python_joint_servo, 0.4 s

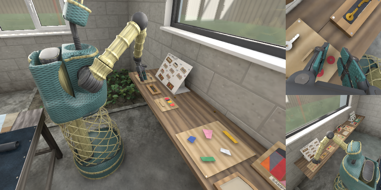R joints 132 -8 43 108 119 60 155, 608 85 48, 14 -40 -91, -94 -34 0, 34. Torso joints 598. Base. Camera 32 -1070 733, 36 74 -57, 90 -44 1
arm.servo_j([2.309, -0.146, 0.750, 1.893, 2.081, 1.045, 2.712])
arm.gripper.move(0.034)
torso.move(0.598)
base.move(0.000, 0.000, 0.000)

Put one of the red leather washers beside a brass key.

arm.servo_j([2.298, -0.154, 0.741, 1.891, 2.072, 1.033, 2.721])
